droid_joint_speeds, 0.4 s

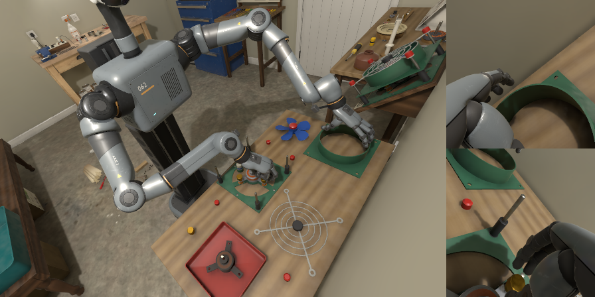R joints 33 32 -61 111 15 -72 56, 519 13 59, 0 1 -100, 94 34 0, 30, tips 17 24 123, 26 69 124, 6 72 124, -13 42 58. L joints 84 59 -117 77 76 -17 48, 720 314 74, 0 0 -100, -99 14 0, 96, tips 17 37 106, 32 -130 107, 6 -131 107, -20 -131 104. Torso joints 657. Base. Camera 773 -376 731, -51 47 -72, 80 57 -20

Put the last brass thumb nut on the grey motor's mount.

[-0.09, 0.39, 0.19, 0.45, 0.28, 0.01, -0.31, 0.69, 0.000, 0.003, 0.002, -0.002, -0.003, 0.003, 0.000, -0.010, 0.000, 0.001, -0.003, 0.011, 0.00, 0.00, 0.00, 0.01, -0.02, 0.00, 0.01, 0.00, 0.000, 0.000, 0.000, 0.000, 0.000, 0.000, 0.000, 0.000, 0.000, 0.000, 0.000, 0.000, 0.000, 0.000, 0.000, 0.002]
